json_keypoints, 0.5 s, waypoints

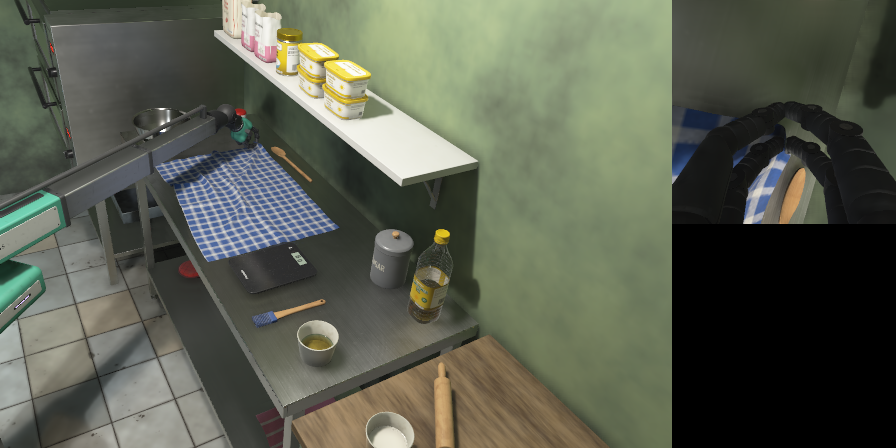R 320 1228 29, 13 69 -71, 24 68 70, 0, tips 18 -4 148, 18 6 149, -18 8 149, -18 -6 149. Camera 1059 -688 1039, -15 81 -56, 97 24 9
{"arm": {"points": [304.2, 1145.0, 114.7, 317.3, 1220.9, 22.2, 322.1, 1234.4, 36.1], "thumb": [18.2, -4.3, 147.8], "index": [18.4, 6.3, 148.5], "middle": [-18.4, 7.7, 148.6], "ring": [-18.4, -6.4, 148.8]}}

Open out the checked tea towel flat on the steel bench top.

{"arm": {"points": [303.9, 1145.1, 115.1, 314.9, 1215.4, 16.7, 323.8, 1240.2, 42.4], "thumb": [18.2, -16.8, 146.2], "index": [18.4, 17.4, 146.3], "middle": [-18.4, 17.2, 145.9], "ring": [-18.4, -18.0, 146.1]}}
